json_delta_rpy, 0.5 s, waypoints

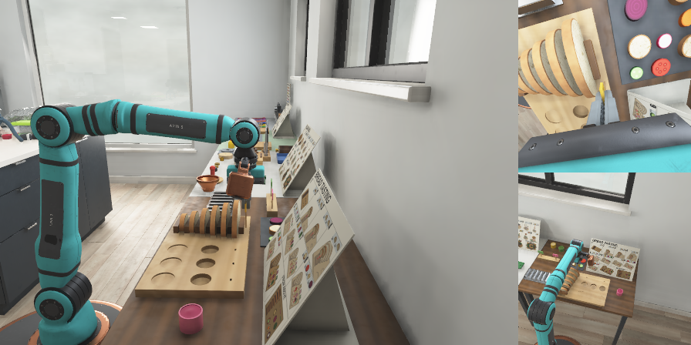R 639 -239 129, 0 1 -100, 93 -36 0, 3. Base. Camera 318 -1196 520, 34 90 -27, 94 -35 1

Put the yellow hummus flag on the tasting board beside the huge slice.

{"arm": {"position": {"x": -58.1, "y": -75.3, "z": -18.3}, "rotation": {"roll": -0.5, "pitch": 0.2, "yaw": 0.0}, "grip": 0.00}}
